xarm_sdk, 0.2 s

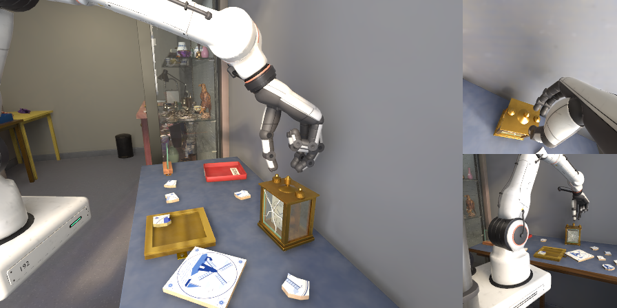R 737 99 211, -2 0 -100, 98 19 -2, 37, tips 22 34 177, 34 92 178, 9 93 178, -14 57 94, -31 56 85. Base. Camera 627 -439 398, -4 95 -30, 100 4 -1
arm.set_servo_cartesian([737.3, 98.6, 211.2, -178.7, -0.5, 101.1])
arm.set_gripper_position(233)
arm.move_thumb(21.7, 34.0, 176.9)
arm.move_index(33.8, 92.0, 178.5)
arm.move_middle(8.5, 93.3, 178.0)
arm.move_ring(-14.3, 56.8, 94.1)
arm.move_little(-30.5, 55.7, 84.7)
base.move(0.0, 0.0, 0.0)

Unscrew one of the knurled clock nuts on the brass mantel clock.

arm.set_servo_cartesian([762.0, 85.2, 207.0, -179.8, -0.4, 101.4])
arm.set_gripper_position(180)
arm.move_thumb(21.7, 43.0, 174.9)
arm.move_index(32.8, 87.0, 176.5)
arm.move_middle(8.5, 87.3, 176.1)
arm.move_ring(-14.3, 57.8, 92.1)
arm.move_little(-29.5, 55.7, 82.7)
